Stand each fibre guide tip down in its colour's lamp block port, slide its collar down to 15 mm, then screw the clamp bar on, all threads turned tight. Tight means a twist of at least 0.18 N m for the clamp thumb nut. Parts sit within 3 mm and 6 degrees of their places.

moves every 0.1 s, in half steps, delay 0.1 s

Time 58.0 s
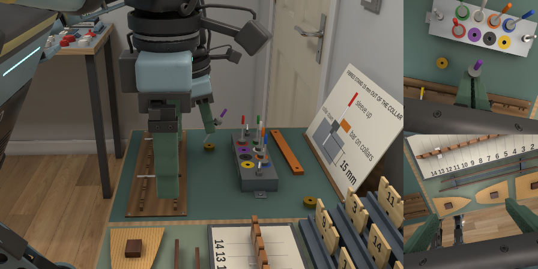C525 R494552347501600501502501400110e431492303 L512591449536593502505501400003e471518518

L568508508503500441500e507508491
L554516507501500459500
L540520504501500476500
L522514502502500489500
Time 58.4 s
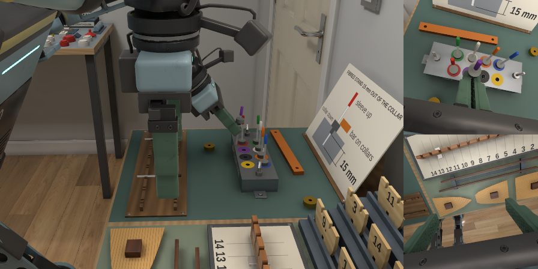C525 R494552347501600501502501400110e431492303 L524593450566575503505500400003e472521516

hold
hold
hold
L500502500
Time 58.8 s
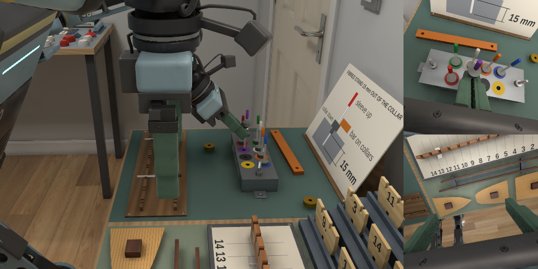C525 R494552347501600501502501400110e431492303 L526594450569572504505500400003e473522516

L500504500
L500508500
L500510500
L500512500
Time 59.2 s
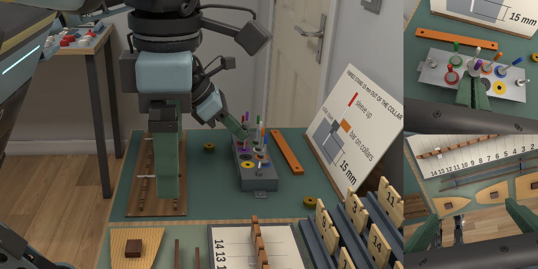C525 R494552347501600501502501400110e431492303 L526595450569572504505501400003e473523515

L500512500
L498512501
L498510501
L500510500
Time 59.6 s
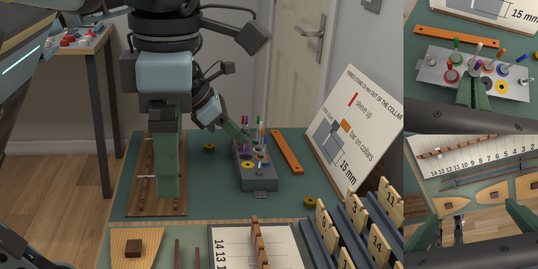C525 R494552347501600501502501400110e431492303 L526598450569572504505501400003e474525515

L500512500
L500512500
L500512500
L500508500
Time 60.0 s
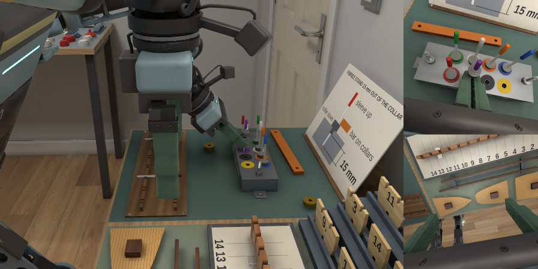C525 R494552347501600501502501400110e431492303 L526600450569572504505501400003e474527515

Le500496496
hold
hold
L500502500500500500521
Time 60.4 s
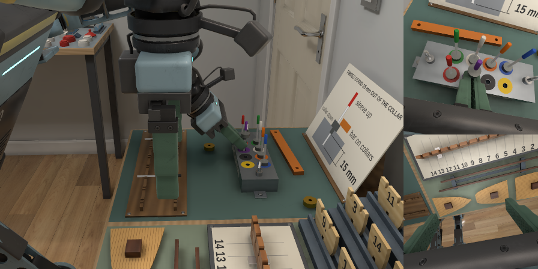C525 R494552347501600501502501400110e431492303 L526601450569572504505501400003e474526515

hold
hold
hold
L500498500
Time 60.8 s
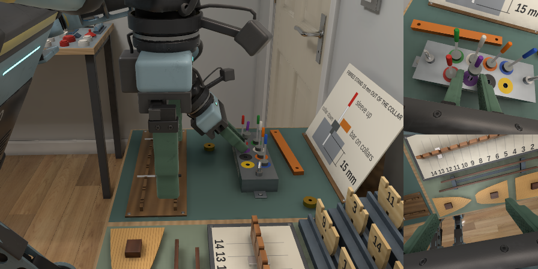C525 R494552347501600501502501400110e431492303 L526601450569572504505501400024e474526514

L500484500
L498462501500500500503
L504450500
L513448501e489466504
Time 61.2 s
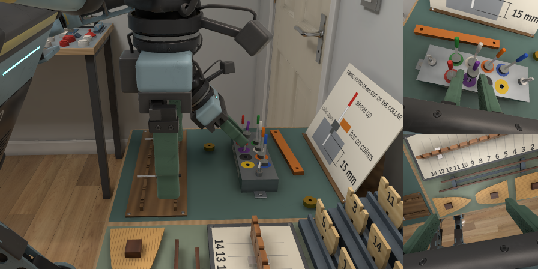C525 R494552347501600501502501400110e431492303 L526594450569572504505501400027e473523516

L513462501
hold
hold
L500500500500500500483
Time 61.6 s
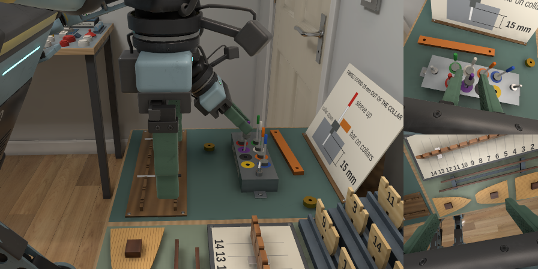C525 R494552347501600501502501400110e431492303 L528590450569572504505501400027e472519516

hold
hold
hold
L500502500
L500518500
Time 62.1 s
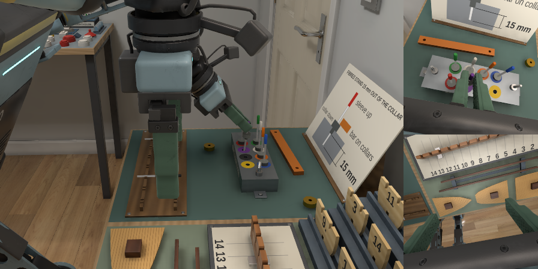C525 R494552347501600501502501400110e431492303 L528590450569572504505501400010e472519516

L500540500
L500546500
L500538500
L500526500
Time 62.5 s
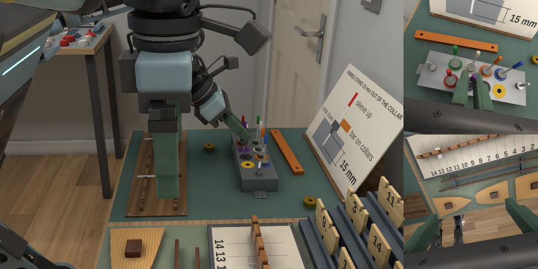C525 R494552347501600501502501400110e431492303 L528597450569572504505501400010e474525515

L500516500e502504499
L500508500e501500497
Le500498500
hold
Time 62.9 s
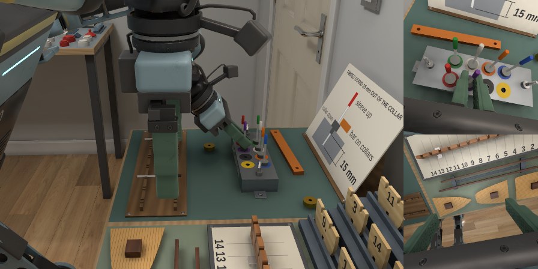C525 R494552347501600501502501400110e431492303 L528599450569572504505500400010e474526515

hold
L477490496499500515507
L454476492499500530500
L438468483498500544500
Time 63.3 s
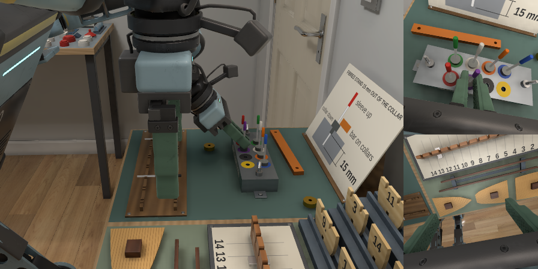C525 R494552347501600501502501400110e431492303 L525598450564577504505500400017e473523515

L430472476498500555500
L429480467498500561500e501482485
L432488464496500562508e508496476
L437494464496500562500
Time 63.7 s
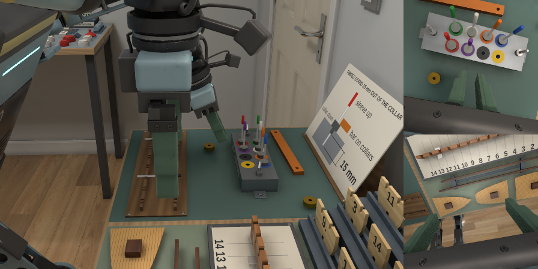C525 R494552347501600501502501400110e431492303 L510593444529596502505501400023e473519513

L439500466498502561500
L441502465498502561500
L441504465496500562500
L445508468495498560500
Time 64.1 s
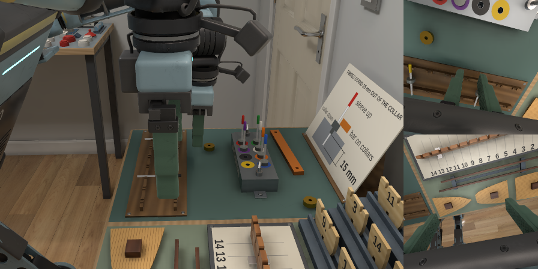C525 R494552347501600501502501400110e431492303 L497593437485599500504501400025e477527505

L449512468497500559500e517550455
L454516471496500557500
L458518475498500555500
L468520484498500544500
